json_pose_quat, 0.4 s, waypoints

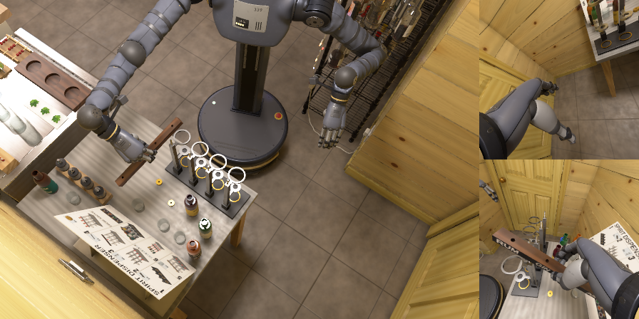R 654 -219 296, -33 29 -90, 62 78 2, 17, tips 15 30 124, 23 62 126, 6 62 125, -10 41 57, -20 38 54. L 394 348 206, 0 0 -100, -100 0 0, 96, tips 15 12 123, 21 -106 124, 4 -106 125, -13 -107 122, -28 -104 102. Base. Camera 1155 137 1463, -42 -5 -91, -21 98 4
{"right": {"position": [0.654, -0.219, 0.296], "rotation": [0.211, -0.319, -0.920, -0.086], "gripper": 0.017, "thumb": [0.015, 0.030, 0.124], "index": [0.023, 0.062, 0.126], "middle": [0.006, 0.062, 0.125], "ring": [-0.010, 0.041, 0.057], "little": [-0.020, 0.038, 0.054]}, "left": {"position": [0.394, 0.348, 0.206], "rotation": [0.000, 0.707, -0.707, 0.000], "gripper": 0.096, "thumb": [0.015, 0.012, 0.123], "index": [0.021, -0.106, 0.124], "middle": [0.004, -0.106, 0.125], "ring": [-0.013, -0.107, 0.122], "little": [-0.028, -0.104, 0.102]}, "base": [0.000, 0.000, 0.000]}

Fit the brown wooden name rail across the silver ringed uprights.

{"right": {"position": [0.669, -0.144, 0.326], "rotation": [0.196, -0.544, -0.816, -0.025], "gripper": 0.003, "thumb": [0.024, 0.083, 0.088], "index": [0.018, 0.031, 0.110], "middle": [0.005, 0.036, 0.109], "ring": [-0.010, 0.041, 0.058], "little": [-0.019, 0.038, 0.055]}, "left": {"position": [0.394, 0.347, 0.206]}}
